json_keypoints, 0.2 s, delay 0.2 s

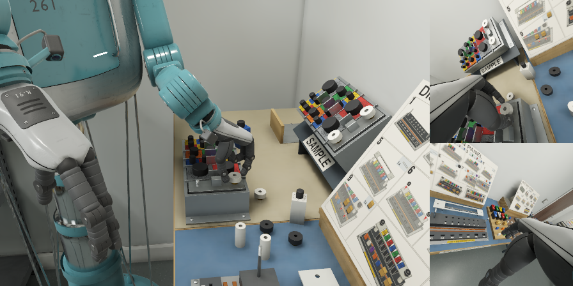R 508 -254 272, 0 0 -100, 100 0 0, 96, tips 15 -12 123, 21 106 124, 4 106 125. L 414 149 89, 1 0 -100, -29 -96 0, 18, tips 15 -24 124, 15 -70 126, 7 -44 74. Base. Camera 814 -390 512, -57 68 -46, 77 64 -1
{"right": {"points": [507.8, -253.7, 392.3, 449.8, -253.7, 272.2, 565.8, -253.7, 272.3], "thumb": [15.0, -12.0, 123.1], "index": [21.2, 105.6, 124.3], "middle": [4.0, 106.3, 125.3]}, "left": {"points": [413.0, 149.3, 209.4, 408.1, 131.1, 89.4, 419.2, 167.2, 89.4], "thumb": [15.4, -24.0, 124.4], "index": [15.4, -69.7, 125.8], "middle": [6.6, -43.8, 74.0]}, "base": [0.0, 0.0, 0.000]}

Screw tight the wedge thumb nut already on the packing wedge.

{"right": {"points": [507.5, -253.4, 392.3, 449.5, -253.4, 272.3, 565.5, -253.4, 272.3]}, "left": {"points": [413.3, 148.3, 206.8, 408.9, 130.0, 86.7, 418.6, 166.9, 86.8], "thumb": [15.5, -24.5, 124.5], "index": [15.4, -69.0, 125.8], "middle": [6.5, -43.9, 74.2]}}
